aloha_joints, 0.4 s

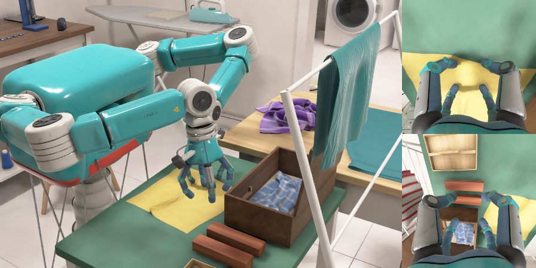R joints 97 48 -67 82 92 -96 -79, 558 -178 170, 13 -1 -99, -69 72 -10, 62, tips 0 -38 123, 38 0 123, 0 38 123, -38 0 123. L joints 104 41 -98 112 -83 66 134, 390 81 13, 0 -1 -100, 71 71 -1, 62, tips 0 38 124, 36 0 123, 0 -38 123, -39 0 123. Torso joints 312. Base. Camera 1025 -934 737, -48 76 -44, 85 53 -1
[1.824, 0.709, -1.705, 1.958, -1.449, 1.144, 2.344, 0.49, 0.000, 0.038, 0.124, 0.036, 0.000, 0.123, 0.000, -0.038, 0.123, -0.039, 0.000, 0.123, 1.693, 0.837, -1.168, 1.428, 1.607, -1.680, -1.383, 0.49, 0.000, -0.038, 0.123, 0.038, 0.000, 0.123, 0.000, 0.038, 0.123, -0.038, 0.000, 0.123, 0.312, 0.000, 0.000, 0.000]

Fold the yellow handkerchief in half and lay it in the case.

[1.817, 0.719, -1.714, 1.964, -1.456, 1.144, 2.345, 0.49, 0.000, 0.038, 0.124, 0.046, 0.000, 0.124, 0.000, -0.038, 0.123, -0.036, 0.000, 0.122, 1.694, 0.835, -1.168, 1.425, 1.606, -1.680, -1.383, 0.49, 0.000, -0.038, 0.123, 0.038, 0.000, 0.123, 0.000, 0.038, 0.123, -0.038, 0.000, 0.123, 0.312, 0.000, 0.000, 0.000]
